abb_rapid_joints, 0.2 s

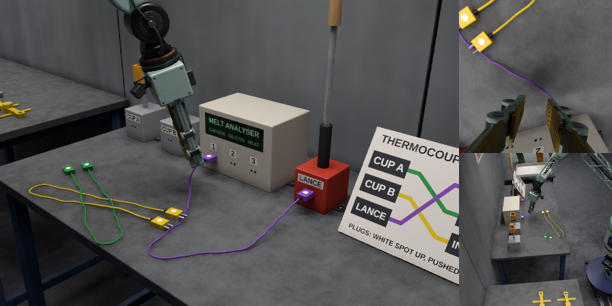R joints 61 44 102 -1 19 3, 449 -772 99, 13 -24 -96, 90 43 1, 38. Torso joints 167. Base. Camera -662 -993 585, 91 11 -39, 11 -99 0
MoveAbsJ [61.4,43.6,101.8,-0.5,18.7,3.5], vmax, fine, tool0;
g_MoveTo 37.9;
Set_torso [167.1];
Set_base [0.0,0.0,0.0];

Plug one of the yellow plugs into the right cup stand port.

MoveAbsJ [61.7,42.8,103.5,-9.1,18.8,20.4], vmax, fine, tool0;
Set_base [0.0,0.1,0.0];
